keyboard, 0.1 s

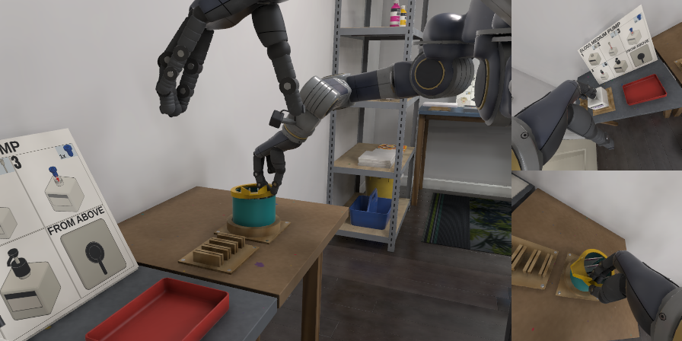R 32 287 977, 0 100 -3, -75 2 66, 7, tips 15 35 124, 24 56 126, 6 57 125, -10 42 56, -22 42 51. L -20 43 444, 0 100 0, 99 0 -14, 96, tips 15 12 123, 21 -106 124, 4 -106 125, -13 -107 122, -28 -104 102. Base. Camera 399, 0 24 97, 100 0 0

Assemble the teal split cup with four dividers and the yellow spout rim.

R> f2 i1 j1 x7
